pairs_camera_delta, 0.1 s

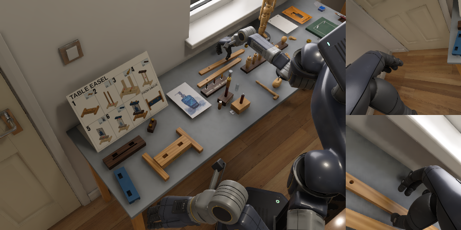R 278 -330 1758, 0 60 80, -59 -64 49, 41, tips 15 19 124, 24 75 125, 6 75 125, -10 40 66, -21 39 60. L 7 271 846, 0 60 80, 98 17 -13, 96, tips 15 12 123, 21 -106 124, 4 -106 125, -13 -107 122, -28 -104 102. Base. Camera 1268, 0 -60 -80

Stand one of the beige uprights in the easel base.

R: position x=+0 y=+1 z=+4 rotation rx=+0.2 ry=+0.2 rz=+0.4 thumb thumb_x=+0 thumb_y=+0 thumb_z=+0 index index_x=+0 index_y=-1 index_z=+0 middle middle_x=+0 middle_y=-1 middle_z=+0 ring ring_x=+0 ring_y=+0 ring_z=+0 little little_x=+1 little_y=+0 little_z=+0 | L: position x=+0 y=+0 z=+0 rotation rx=+0.1 ry=+0.0 rz=+0.0 | base forward=+0 left=+0 turn_left=+0.0
